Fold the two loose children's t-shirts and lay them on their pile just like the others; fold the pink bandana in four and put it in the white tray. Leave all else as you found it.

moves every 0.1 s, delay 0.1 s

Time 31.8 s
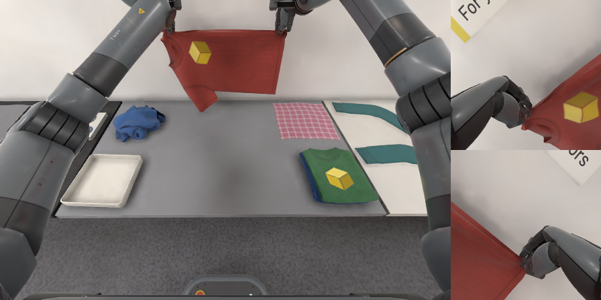C550 R546547420500591541500459591000t517543621i524558625m506558625r487552621e584540302 L453548420499591541500541409000t516456621i524443625m506443624r487448621e420555304 E500550

R500507479498500500500 L499506480
R500509476498500500500t505528485 L500508477498500500500
R500512475498500500500 L499511475497500500500
R500513475497500501500 L500512475
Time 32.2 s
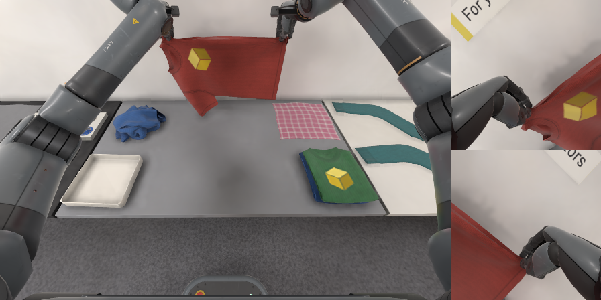C550 R546550412500592539500461592000t517543621i524558625m506558625r487552621e591542298 L453551412500592539500539408000t516456621i524443625m506443624r487448621e414560301 E500550

R501515476 L500515476497500500500
R500517476497500500500 L500518477497500500500
R500521476 L499520477498500500500
R500523476497500500500 L499522476498500500500
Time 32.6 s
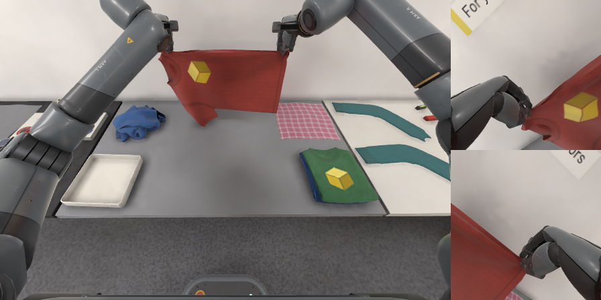C550 R546557401500593536500464593000t517543621i524558625m506558625r487552621e599544293 L453558401500593536500536407000t516456621i524443625m506443624r487448621e408566296 E500550

R500524477 L500524476497500500500e486513485
R500525477498500500500 L500526477497500500500
R501527477497500500500 L500527478497500500500
R501528477497500500500 L500528478
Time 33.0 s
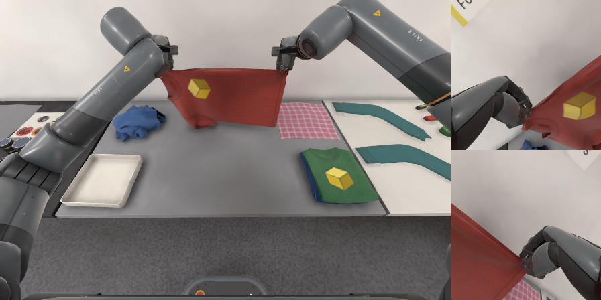C550 R546567391500594533500467594000t517543621i524558625m506558625r487552621e606547287 L453568391500594533500533406000t516456621i524443625m506443624r487448621e402573289 E500550

R500528477497500500500e511510487 L500528477498500500500
R500527477 L500528477497500500500
R500527478498499500500 L500528478497500500500
R501527478497499500500 L500527478497500500500
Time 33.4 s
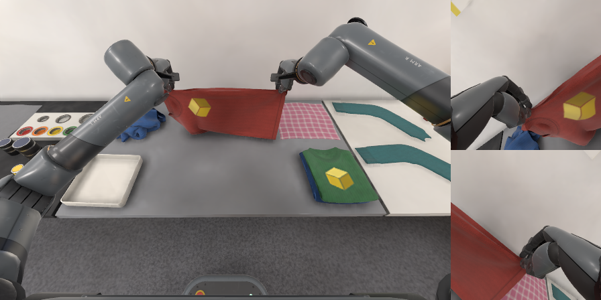C550 R546578382500595530500470595000t517543621i524558625m506558625r487552621e611551281 L453579382500595531500531405000t516456621i524443625m506443624r487448621e398580281 E500550

R500525478497500500500m500489495 L500526478
R500524478498500500500 L499525479498500500500
R500523478498500500500 L499524479497500500500
R500523478497500500500 L500523479e492506482
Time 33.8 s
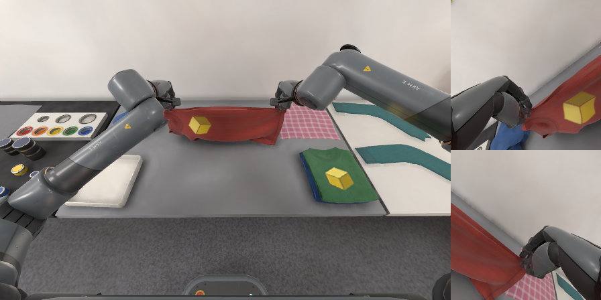C550 R546591371500596527500473596000t517543621i524558625m506558625r487552621e614553276 L453592371500596527500527404000t516456621i524443625m506443624r487448621e395586272 E500550

R500524479 L500523478498500500500
R501523479498500500500r500499500 L500523479498500500500
R500523478498500500500 L500524479498500500500
R500523479498500500500 L500523479498500501500
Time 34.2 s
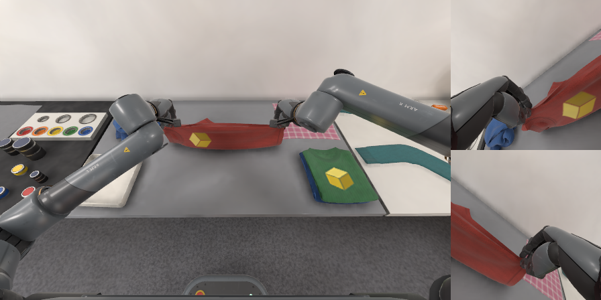C550 R546602362500597524500476597000t517543621i524558625m506558625r487552621e617554271 L453603361500597524500524403000t516456621i524443625m506443624r487448621e392589264 E500550

R500523479498500500500 L500523479498500501500
R500522480498500500500m500489495 L500522480498500500500
R500521480498500500500 L499522480498500500500
R500519480498500500500 L500520481498500500500
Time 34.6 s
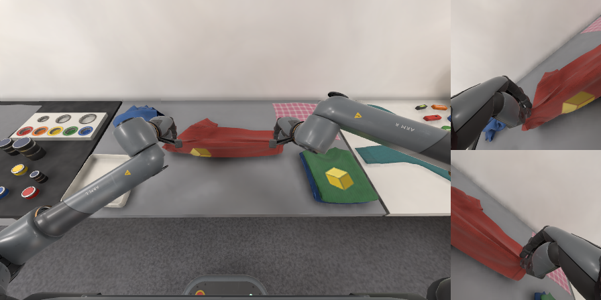C550 R546612352500598521500479598000t517543621i524558625m506557625r487551621e619556267 L453613352500598521500521402000t516456621i524443625m506443624r487448621e390592255 E500550

R500517481498500500500 L500517481498500500500
R500516481498500500500 L500516481498500500500
R500514482498500500500 L500514482498500500500
R500512482498500500500 L499513483498500500500e495498487
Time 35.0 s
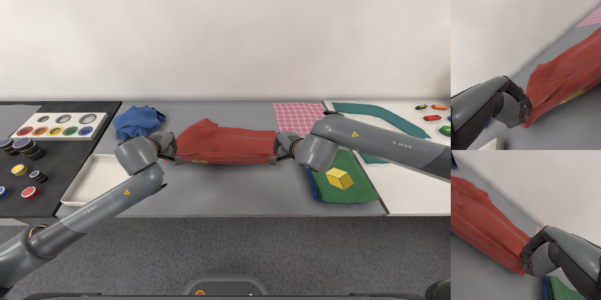C550 R546620344500598519500481598000t517543621i524558625m506557625r487551621e620557264 L453621344500598519500519402000t516456621i524443625m506443624r487448621e389594247 E500550

R501511483498500500500 L500512483498500500500
R501510484 L500510484498500500500
R500509484498500500500 L500509484
R500508485 L500508485499500500500
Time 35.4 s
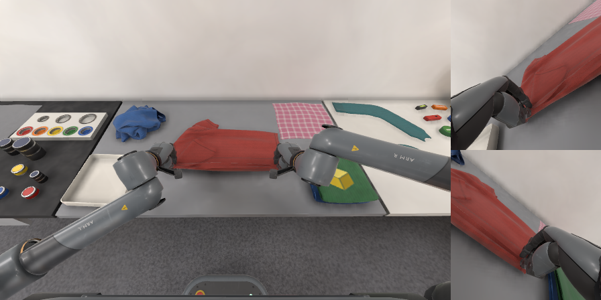C550 R547625336500599516500484599000t517543621i524558625m506557625r487551621e622557261 L453626336500599516500516401000t516456621i524443625m506443624r487448621e387594242 E500550

R500506487499500500500 L500506487499500500500
R500505489499500500500 L500505490
R500503492 L499504493499500500500
R500502495 L499502495
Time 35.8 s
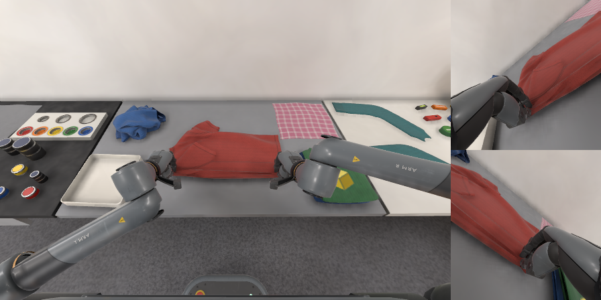C550 R546628331500599515500485599000t517543621i524558625m506557625r487551621e622557259 L453628331500599515500515401000t516456621i524443625m506443624r487448621e387594237 E500550

L500501497
hold
hold
hold
hold
